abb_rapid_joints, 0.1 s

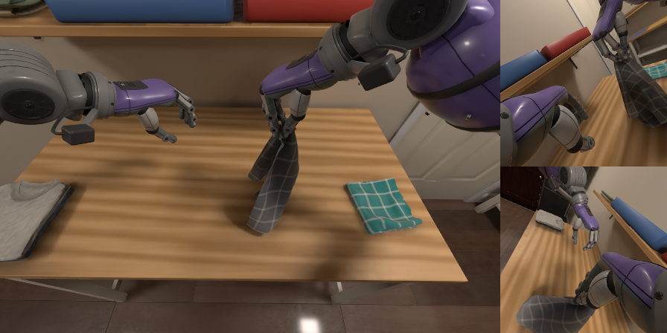R joints 94 43 -53 122 81 -81 11, 435 -52 1072, 0 0 -100, 49 87 0, 0, tips 13 39 125, 22 49 125, 5 51 126, -12 47 122. L joints 105 72 -81 126 74 -38 17, 481 144 1035, 21 -20 -96, -69 66 -29, 33, tips 15 -23 125, 21 -71 125, 4 -71 125, -13 -71 121. Torso joints 441. Base. Head 0 52. Camera 158 0 1318, 62 0 -78, 0 -100 0
T_ROB_R: MoveAbsJ [94.4,42.8,-52.6,121.6,81.1,-81.2,11.4], vmax, fine, tool0;
T_ROB_R: g_MoveTo 0.0;
T_ROB_R: Set_thumb [12.9,39.0,124.8];
T_ROB_R: Set_index [22.3,49.2,125.4];
T_ROB_R: Set_middle [4.5,50.6,126.3];
T_ROB_R: Set_ring [-12.1,46.9,121.8];
T_ROB_L: MoveAbsJ [104.8,71.6,-81.3,126.0,73.6,-38.4,16.6], vmax, fine, tool0;
T_ROB_L: g_MoveTo 33.4;
T_ROB_L: Set_thumb [14.9,-22.6,124.7];
T_ROB_L: Set_index [20.9,-70.9,125.2];
T_ROB_L: Set_middle [3.9,-71.1,125.4];
T_ROB_L: Set_ring [-12.5,-71.3,121.5];
Set_torso [440.7];
Set_base [0.0,0.0,0.0];
Set_head [0.1,51.5];

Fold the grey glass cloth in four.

T_ROB_R: MoveAbsJ [98.1,41.2,-51.6,118.6,82.3,-83.9,13.6], vmax, fine, tool0;
T_ROB_R: Set_thumb [18.3,70.3,110.5];
T_ROB_R: Set_index [19.1,31.4,117.0];
T_ROB_R: Set_middle [4.9,40.1,120.9];
T_ROB_R: Set_ring [-12.1,47.6,121.8];
T_ROB_L: MoveAbsJ [104.5,72.8,-81.0,125.8,76.6,-36.3,13.1], vmax, fine, tool0;
T_ROB_L: Set_thumb [14.9,-22.3,124.8];
T_ROB_L: Set_index [20.9,-70.8,125.2];
T_ROB_L: Set_middle [3.8,-71.9,125.7];
T_ROB_L: Set_ring [-12.7,-71.2,121.8];
Set_base [-0.1,0.1,0.0];
